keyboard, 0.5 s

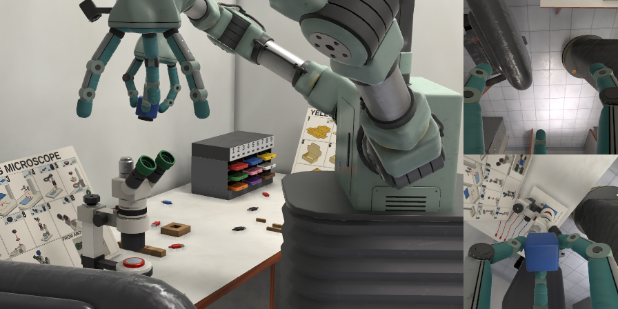R -170 216 1500, -18 98 -5, 87 13 -48, 43, tips 0 -30 146, 29 16 146, -22 13 145. L -106 132 929, 1 100 0, 0 0 100, 142, tips 0 82 147, 71 -41 147, -71 -41 147. Base. Camera 638, 0 21 98, 100 -2 0

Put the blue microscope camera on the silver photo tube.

R> a21 f41 s20 i1 q9 j2 x15
